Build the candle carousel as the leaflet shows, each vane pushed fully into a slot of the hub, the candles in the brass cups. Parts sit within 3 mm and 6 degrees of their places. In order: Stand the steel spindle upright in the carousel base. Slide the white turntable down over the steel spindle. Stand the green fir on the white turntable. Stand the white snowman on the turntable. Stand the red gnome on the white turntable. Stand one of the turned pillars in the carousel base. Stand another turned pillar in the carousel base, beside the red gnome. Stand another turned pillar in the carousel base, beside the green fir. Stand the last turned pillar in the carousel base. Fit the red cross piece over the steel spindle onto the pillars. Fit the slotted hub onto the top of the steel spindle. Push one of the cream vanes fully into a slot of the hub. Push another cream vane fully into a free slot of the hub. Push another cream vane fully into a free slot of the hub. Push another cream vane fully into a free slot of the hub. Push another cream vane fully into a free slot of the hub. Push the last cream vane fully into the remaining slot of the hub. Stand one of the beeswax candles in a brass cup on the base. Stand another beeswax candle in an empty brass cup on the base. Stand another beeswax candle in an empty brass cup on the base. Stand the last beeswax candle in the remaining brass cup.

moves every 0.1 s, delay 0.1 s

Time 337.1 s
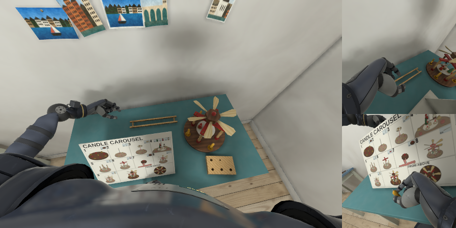C558 R463688252412547490489500599003t515532625i516557626m506544569r490541561l479540555e556622189 L429639337569571487484499401015t515474624i515432625m506457574r490460566l479461560e376596242

R500488500
R500492500
R500496500
hold
hold
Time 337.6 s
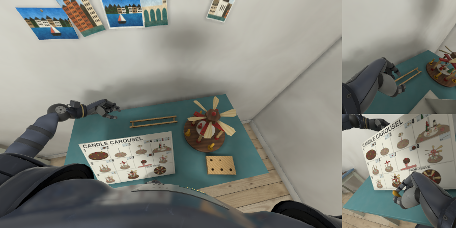C558 R463684252412547491489500599003t515532624i516557626m507544569r490541561l479540555e560621189 L429639337569571487484499401015t515474624i515432625m506457574r490460566l479461560e376596242

R505499501
R511498503500502500500
R520496506500504500500
R529495508500505501500
R539494511500506501500
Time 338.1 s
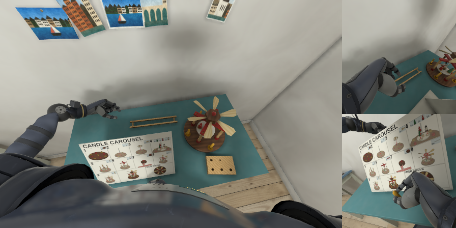C558 R470682254412547494493500600003t515532624i516557626m507544569r490541561l479540555e563620187 L429639337569571487484499401015t515474624i515432625m506457574r490460566l479461560e376596242

R545492513500507500500e525490492
R548491514500507500500e526489492
R549492514499508500500e521488490
R549493514499508501500e518488491
R548492514500507501500e518488493
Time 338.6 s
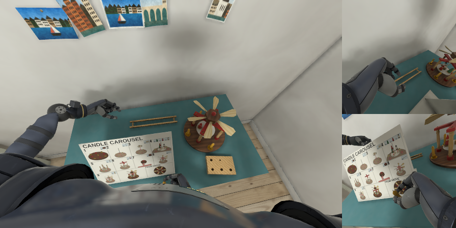C558 R495678262412547505507501600003t515532624i516557626m507544569r490541561l479540555e575615182 L429639337569571487484499401015t515474624i515432625m506457574r490460566l479461560e376596242

R548492516500507500500e517489495
R548493516500507500500e517490496
R548494516500507501500e517491498
R548494516500506501500e518491500
R548493516500506500500
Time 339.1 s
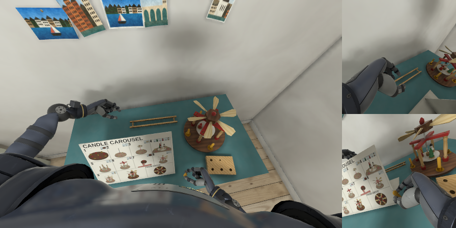C558 R522674271413546516519502598003t515532624i516557626m507544569r490541561l479540555e585609180 L429639337569571487484499401015t515474624i515432625m506457574r490460566l479461560e376596242

R548494517500506500500
R548495518500505500500
R548495518500504500500
R548495519500504500500
R547496520499505500500
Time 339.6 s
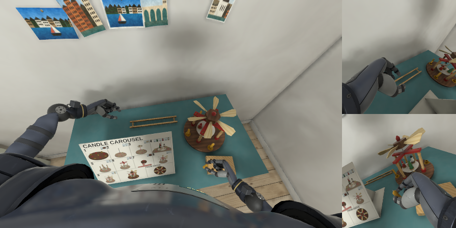C558 R548671281415546524528502596003t515532624i516557626m507544569r490541561l479540555e595605182 L429639337569571487484499401015t515474624i515432625m506457574r490460566l479461560e376596242

R545496522499505500500
R544497525500505500500
R541498530500505500500
R537499534500506501500
R533501539500507500500e504512525
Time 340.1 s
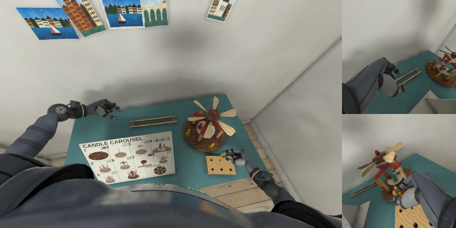C558 R572669295417546532537503593003t515532624i516557626m507544569r490541561l479540555e603604190 L429639337569571488484499401015t515474624i515432625m506457574r490460566l479461560e376596242

R528502542500507500500e503514529
R522503545499506500500e505513533
R517504547499506500500e504512537
R512504549500507499500e502511538
R507505549500507499500
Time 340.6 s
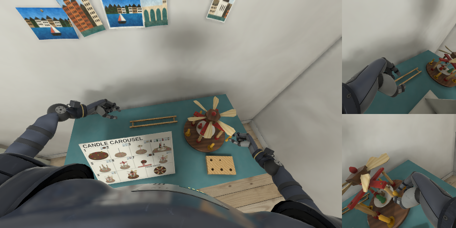C558 R586671320421545541548503588003t515532624i516557626m507544569r490541561l479540555e606611207 L429639337569571488484499401015t515474624i515432625m506457574r490460566l479461560e376596242

R505506547499507500500
R503507542499506500500
R499509532500504499500
R497512521500503499500
R496512511
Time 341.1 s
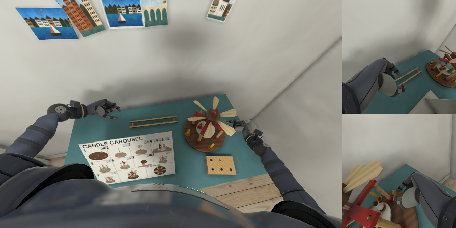C558 R587675342425545548556504583003t515532624i516557626m507544569r490541561l479540555e602617227 L429639337569571487484499401015t515474624i515432625m506457574r490460566l479461560e376596242

R496510505
R498506502
hold
hold
hold
R501500499499500500500
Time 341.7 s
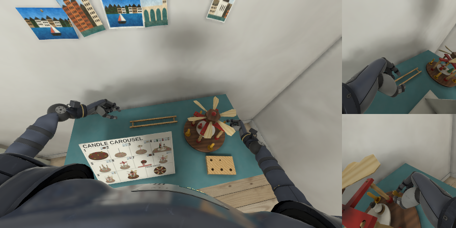C558 R586679345426546549557504582003t515532624i516557626m507544569r490541561l479540555e598620231 L429639337569571487484499401015t515474624i515432625m506457574r490460566l479461560e376596242

R502500498498500500500
R502501499
R500502500
R499503500
R500504500
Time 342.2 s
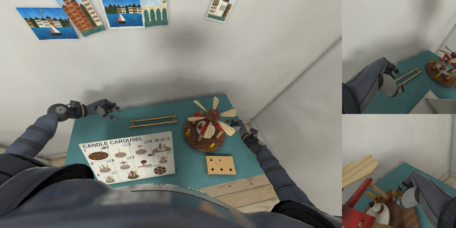C558 R586679344426547548557505582003t515532624i516557626m507544569r490541561l479540555e599619232 L429639337569571487484499401015t515474624i515432625m506457574r490460566l479461560e376596242

R500503500
Rt501506499i500495499
hold
hold
R500503499
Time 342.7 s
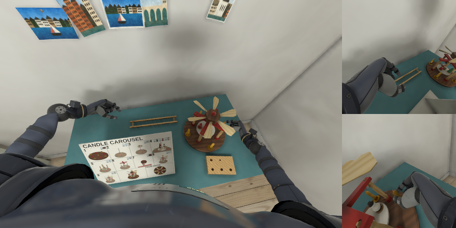C558 R586680344426547548557505582003t515532624i516557626m507544569r490541561l479540555e598620232 L429639337569571487484499401015t515474624i515432625m506457574r490460566l479461560e376596242

R500506499501500500500
R499508500
R499507500
R500504500
hold
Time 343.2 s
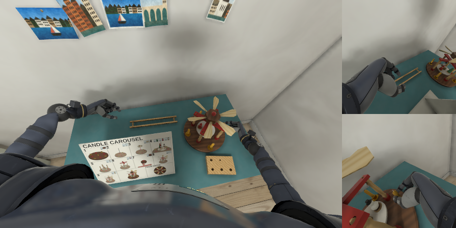C558 R586683344426546549557504582003t515532625i516557626m507544569r490541561l479540555e595622233 L429639337569571487484499401015t515474624i515432625m506457574r490460566l479461560e376596242

R500501500500500499500
hold
hold
Rt501504499i501496499
Rt500501500i500499500
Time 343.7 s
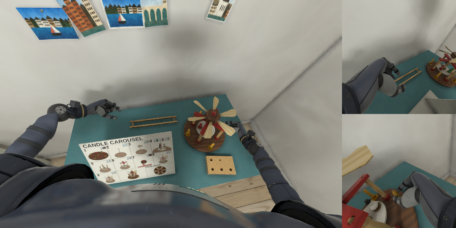C558 R586684344426547549557504582003t515532625i516557626m507544569r490541561l479540555e594622234 L429639337569571487484499401015t515474624i515432625m506457574r490460566l479461560e376596242

Rt500499500i500501500
Rt500498500i500502500
R500500500t500497500i500503500
Rt500496500i499504500
Rt500492500i499511499m500500502r500500502l500500502
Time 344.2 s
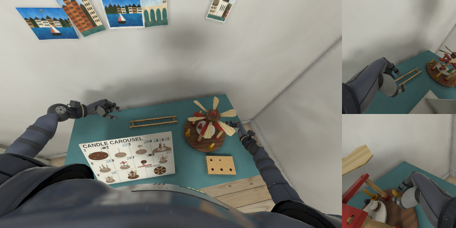C558 R586684344426547549557504582007t516529625i516560626m507544569r490541561l479540555e594622233 L429639337569571487484499401015t515474624i515432625m506457574r490460566l479461560e376596242

Rt499496500i499509499r500499503
Ri500506499m500500502
Ri500501500m500500502r500500502l500500502
Rm500500502r500500502
hold
Rm499500502l500499501
Rr500500501
hold
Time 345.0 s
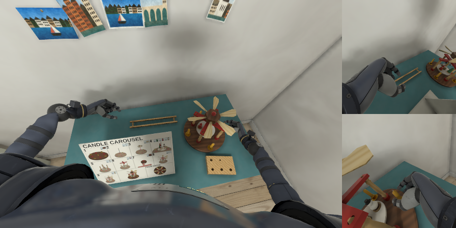C558 R586684344426547549557504582017t515525625i515569626m506544573r490540565l478539559e594622233 L429639337569571487484499401015t515474624i515432625m506457574r490460566l479461560e376596242

hold
R503498498m500500501
R508495495
R515491490
R519486486e518489485
R522481483e522486481
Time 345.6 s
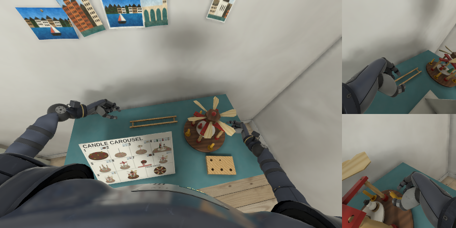C558 R591681341427547549557504582017t515525625i515569626m506544574r490540566l478539559e597621231 L429639337569571487484499401015t515474624i515432625m506457574r490460566l479461560e376596242

R523478480e522484477
R525473476e524480473
R527468474e524476471
R528467473e523474472
R528467473
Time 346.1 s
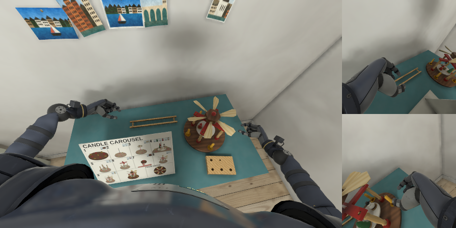C558 R604666329427547549557504582017t515525625i515569626m506544574r490540566l478539559e610610217 L429639337569571487484499401015t515474624i515432625m506457574r490460566l479461560e376596242

R527467473e513477472
R528467473
R528467473
R526468474e504481477
R523473477
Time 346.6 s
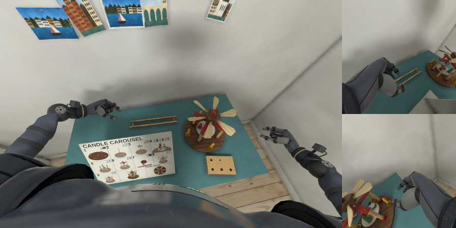C558 R620648314427547549557504582017t515525625i515569626m506544574r490540566l478539559e618596202 L429639337569571487484499401015t515474624i515432625m506457574r490460566l479461560e376596242

R519479481
R513485488
R508491493
R504496497
R501499499
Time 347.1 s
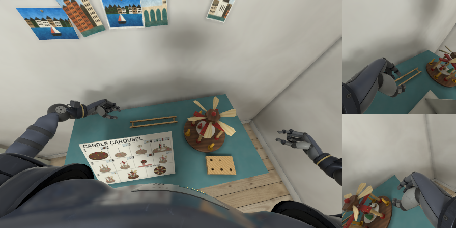C558 R627639306426547549557504582017t515525625i515569626m506544574r490540566l478539559e619589195 L429639337569571487484499401015t515474624i515432625m506457574r490460566l479461560e376596242

hold
hold
hold
hold
hold
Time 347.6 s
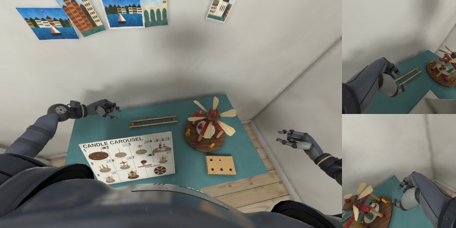C558 R627639306426547549557504582017t515525625i515569626m506544574r490540566l478539559e619589195 L429639337569571487484499401015t515474624i515432625m506457574r490460566l479461560e376596242

hold
hold
hold
hold
hold
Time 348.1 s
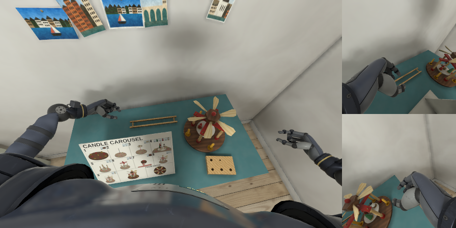C558 R627639306426547549557504582017t515525625i515569626m506544574r490540566l478539559e619589195 L429639337569571487484499401015t515474624i515432625m506457574r490460566l479461560e376596242

done
